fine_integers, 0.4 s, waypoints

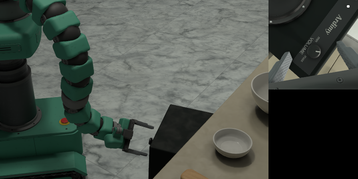R 502 -303 305, 91 -5 -42, 35 65 67, 94. Camera 251 -1551 1445, 13 81 -58, 99 -16 0
50185,-30279,30471,8795,18397,4937,9392

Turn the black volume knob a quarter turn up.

43687,-28516,32058,8855,18368,4897,11000
